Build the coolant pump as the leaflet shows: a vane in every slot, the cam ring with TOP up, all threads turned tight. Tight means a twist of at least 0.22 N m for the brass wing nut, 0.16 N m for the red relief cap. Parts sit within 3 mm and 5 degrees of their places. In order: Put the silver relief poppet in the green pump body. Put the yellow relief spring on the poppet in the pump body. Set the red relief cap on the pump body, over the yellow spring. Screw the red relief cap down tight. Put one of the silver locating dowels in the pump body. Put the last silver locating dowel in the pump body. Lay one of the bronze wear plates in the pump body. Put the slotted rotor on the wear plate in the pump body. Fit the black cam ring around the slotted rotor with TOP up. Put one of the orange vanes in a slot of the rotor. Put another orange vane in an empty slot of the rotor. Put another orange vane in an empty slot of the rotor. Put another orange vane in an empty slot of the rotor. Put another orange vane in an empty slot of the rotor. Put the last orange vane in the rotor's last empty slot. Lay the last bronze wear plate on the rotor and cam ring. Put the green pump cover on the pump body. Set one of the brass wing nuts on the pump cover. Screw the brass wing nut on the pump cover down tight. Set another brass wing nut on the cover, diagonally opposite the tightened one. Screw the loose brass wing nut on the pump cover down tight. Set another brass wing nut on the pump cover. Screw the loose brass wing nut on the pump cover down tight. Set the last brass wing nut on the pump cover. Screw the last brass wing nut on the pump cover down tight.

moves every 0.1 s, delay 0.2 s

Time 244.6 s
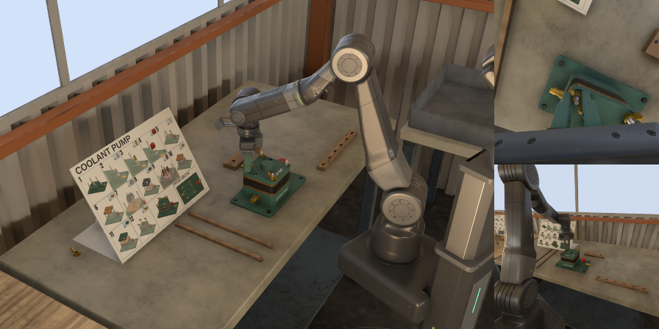C533 R503766644500600500511500599015e568654605

R501499500500545500500
R501499500500545500500
R501499500500545500500
R501499500500546500500
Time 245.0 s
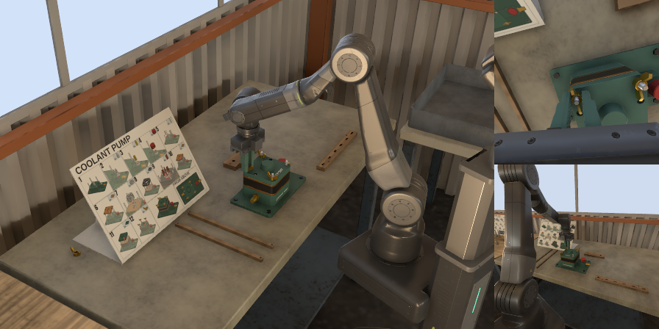C533 R503766644500600500570500572015e568654605

R501499500500543500500
R501499500500527501500
R501499500500511501500
hold
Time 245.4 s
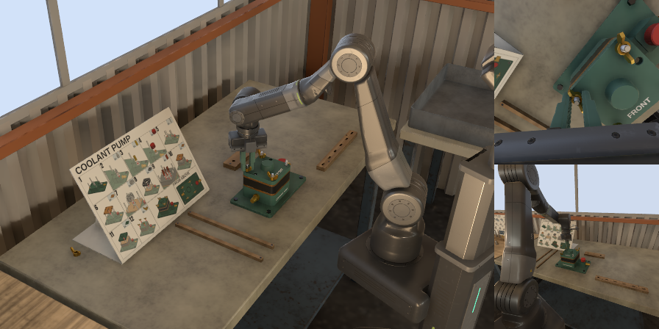C533 R503766645500600500598500518015e568654606

hold
R501499500500501500515
hold
hold
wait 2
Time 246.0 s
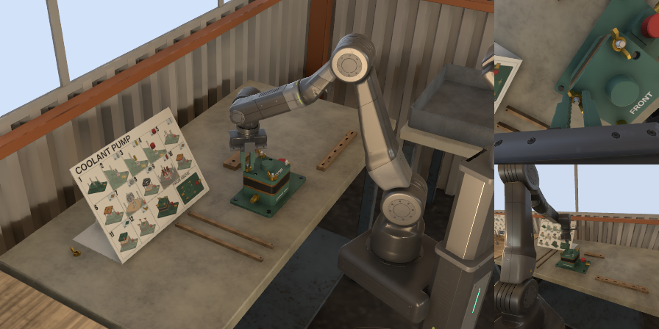C533 R503766645500600500599500514015e568654606

hold
R502497500
R502487500
R501475499
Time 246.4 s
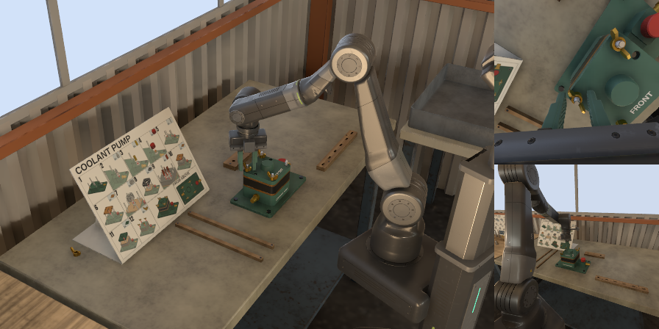C533 R503766645500600500599500513030e568654606

R501463499
R501455500
R502450500
R502448500500500500530
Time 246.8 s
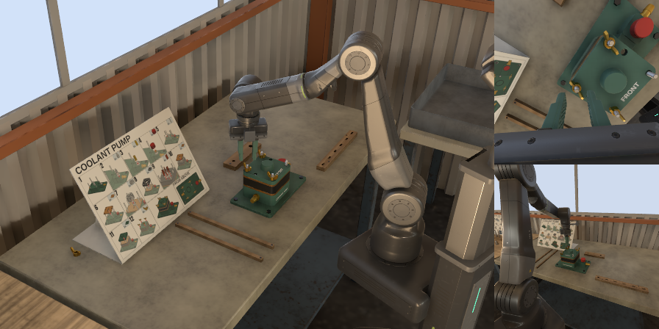C533 R503754644500600500599500513030e573652604

R501448500
R501450500
R501460499
R501472499
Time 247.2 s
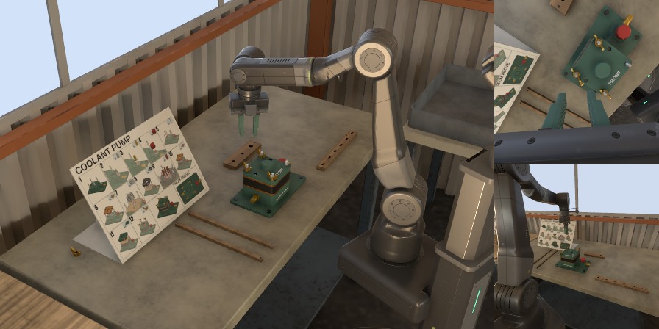C533 R503732645500600500599500513030e581649601

R501485500
hold
hold
hold
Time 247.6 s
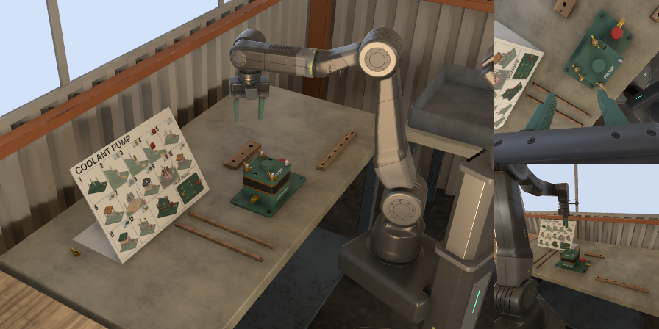C533 R503722644500600500599500513060e584648600

hold
B500501500
B498507500
B494519500
B489533500
B485545500
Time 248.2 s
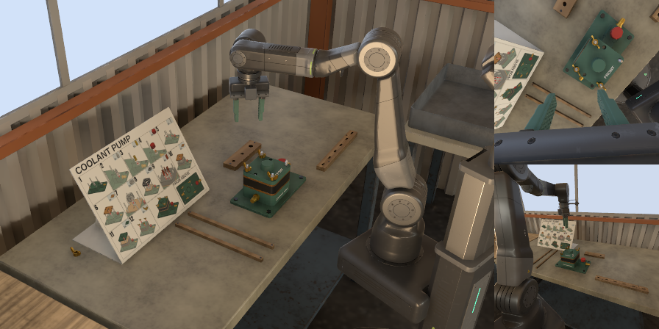C533 R503722644500600500599500513060e583648600

B482553499
B481558499
B481558500
B482555500
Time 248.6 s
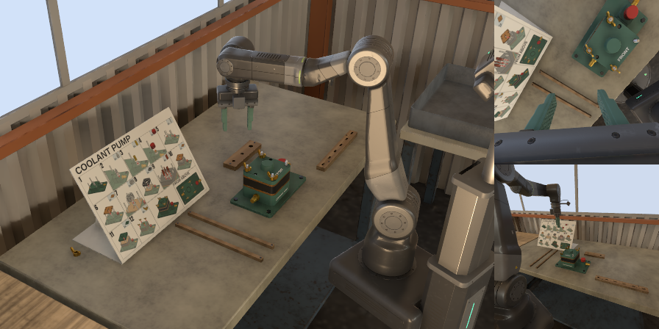C533 R494722628500600500599500513060e574648584

B484548499
B488538499
B492525500
B496511500
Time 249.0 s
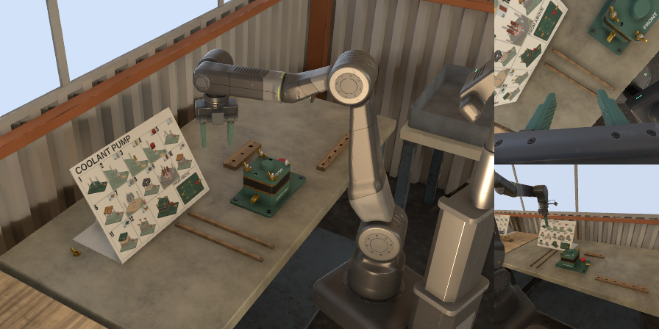C533 R480722607500600500599500513060e561648563

hold
hold
hold
hold
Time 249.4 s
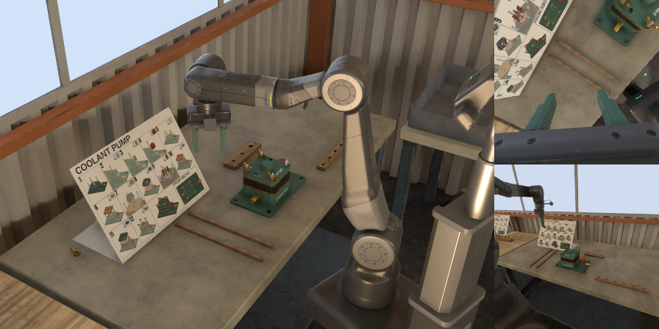C533 R477722601500600500599500513060e557648557

hold
hold
R489506497501501500484
R475513492502501500500
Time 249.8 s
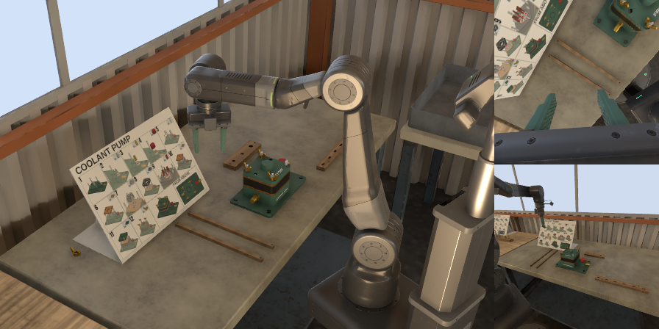C533 R477722601500600500599500513060e557648557

R463520487504502499500
R458524485505502500500
R456528482505502501500
R458528479505501501500
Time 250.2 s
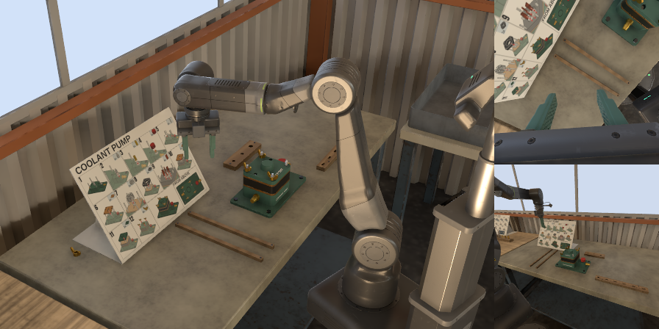C533 R468727598501600503599499511047e549651557

R458527477506500501500
R459527476506500502500
R459526475506500502500
R460526474507500502500
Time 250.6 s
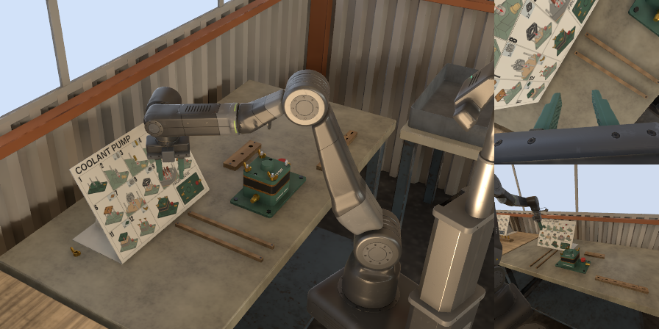C533 R449739589501599511600498510044e533658555

R460526474507499503500
R460525473508498503500
R460525474508497503500
R459525474509497504500
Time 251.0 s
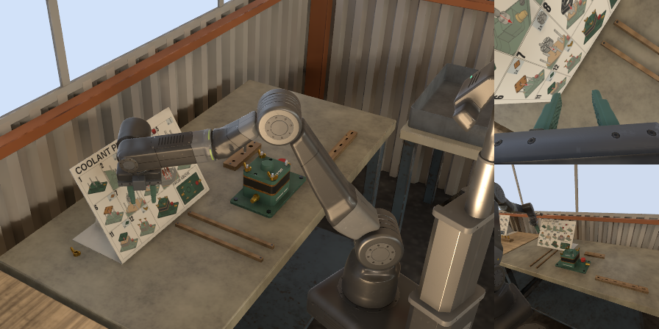C533 R431751578498598521600500510044e519667548

R458524477510496504500
R456524479511495504500
R454525485513495504500
R453525492515495504500
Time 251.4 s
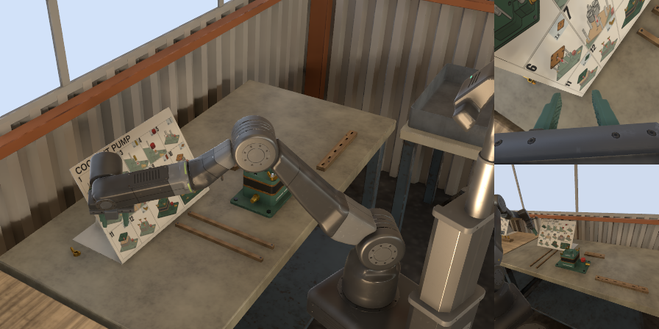C533 R413762567493594533599502514044e505681540

R455526505516495503500
R459526517516495502500
R472523522513496501500
R485518519509498501500
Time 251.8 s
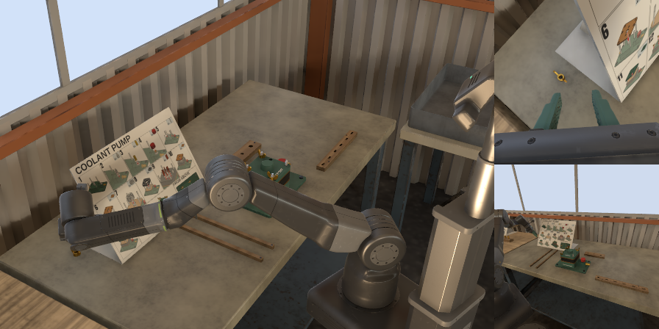C533 R392773563486585551597503522044e490703533

R495508512505499501500
hold
hold
hold
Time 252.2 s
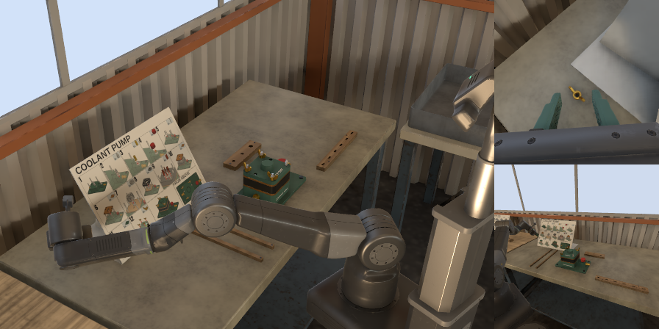C533 R384781570484577562597500526044e484720534

R500507502500501500500
R499514504
R499517506500501500500
R500513506
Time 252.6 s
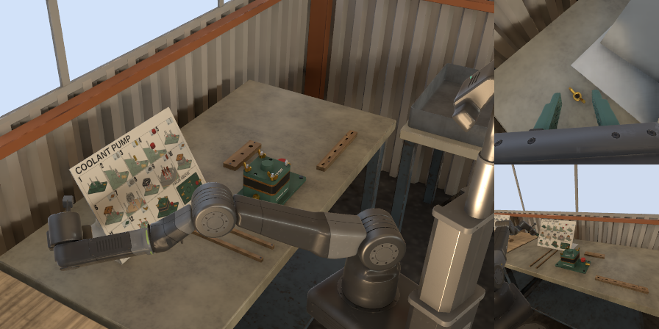C533 R384782571483577562597500525044e483721534

R501512505
R501511504
R501506502
hold
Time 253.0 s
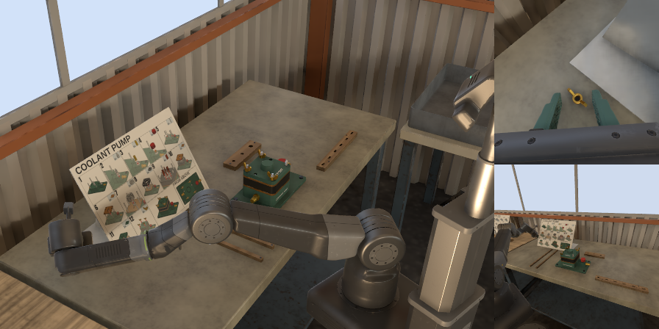C533 R383789573484577562597500525044e482726535

hold
R502499500500500500460
R501499500500500500460
R501499500500500500460
hold
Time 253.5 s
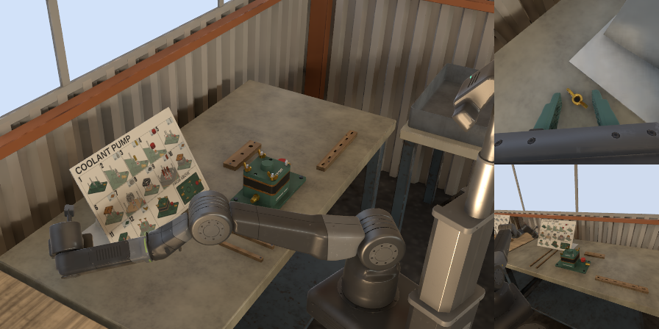C533 R383791574484577562597500525044e481727535

R502499500500500500460
R502498500500500500479
hold
hold
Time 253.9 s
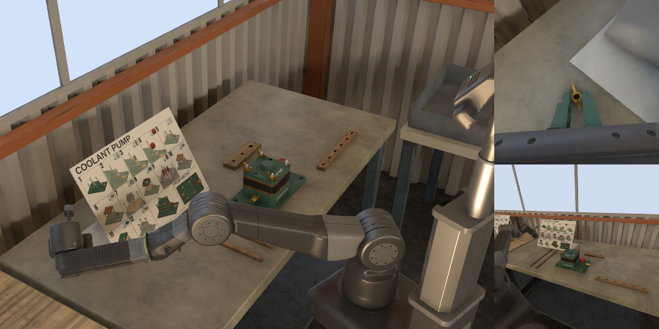C533 R382791574484577562597500525015e481727535

R502497499
R505489492498498499500
R509479485496495498500
R517469478493490497500
R527467476491487495500
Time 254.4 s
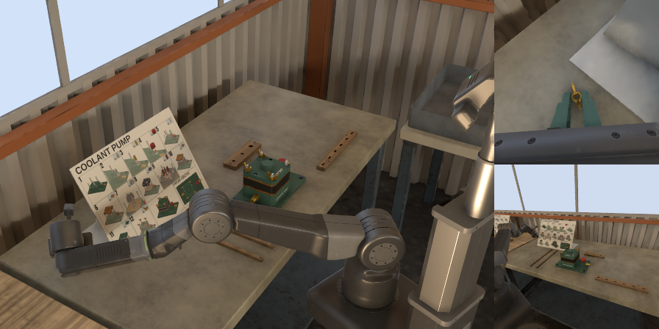C533 R383788572484578561596499527015e482725535

R536465481490486494500
R542468489490487494500
R546471499490488495500
R547474507491489495500
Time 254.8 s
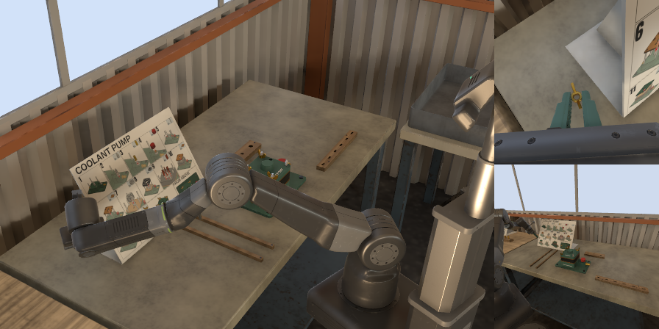C533 R395775563479586547589497545015e493699534

R548477514492490496500
R548480518492491497500
R547482522493492498500
R546484525494493499500
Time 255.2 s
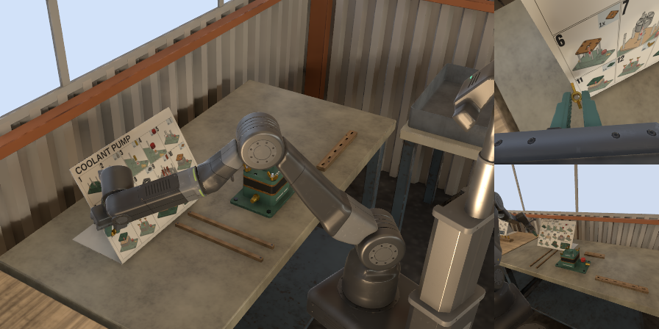C533 R415765567478592532581499559015e510676540

R545487527495494500500
R545488529496494500500
R544490531496495500500
R543491532496495501500
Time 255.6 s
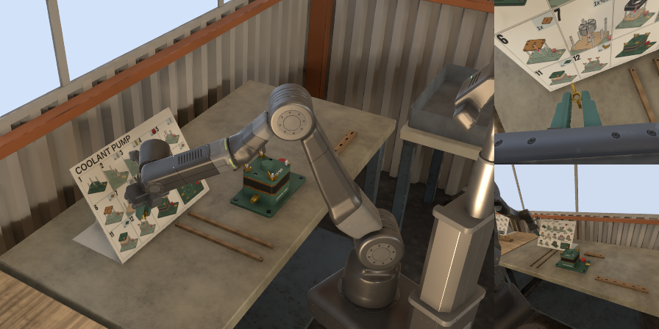C533 R434759578476595522574504567015e526662547

R543492533497496502500
R543492533498496502500
R542493534499497502500
R542494535500497503500
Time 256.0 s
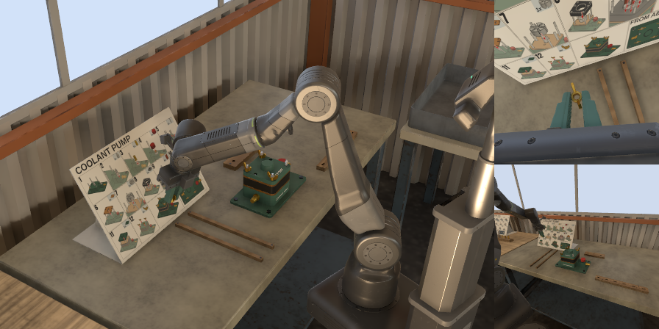C533 R452755592472595515569509572015e541654554

R542495535500497504500
R542496535501498503500
R541496535502498503500
R541496535502498504500
